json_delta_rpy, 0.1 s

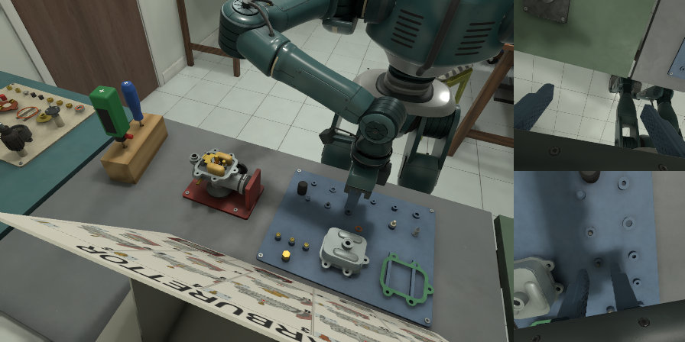R 413 -72 49, 0 -1 -100, -100 2 0, 27. L 331 366 307, 0 0 -100, 0 -100 0, 110. Base. Camera 861 -113 563, -63 -25 -73, -37 93 0

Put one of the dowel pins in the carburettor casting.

{"right": {"position": {"x": 0.0, "y": -0.1, "z": -1.0}, "grip": 0.22}}
